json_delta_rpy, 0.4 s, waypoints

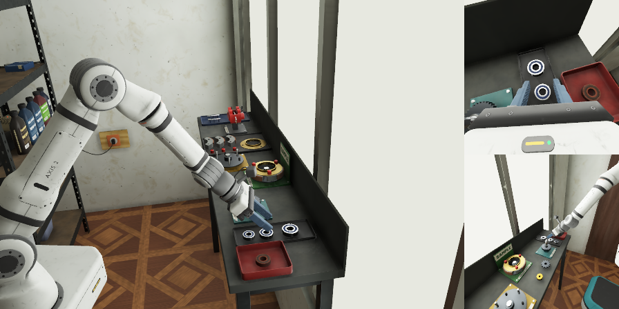R 605 314 55, 70 3 -72, 3 -100 -1, 48. Camera 635 -608 700, -11 90 -43, 99 10 -5

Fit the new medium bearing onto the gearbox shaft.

{"arm": {"position": {"x": -4.9, "y": 1.2, "z": -33.5}}}
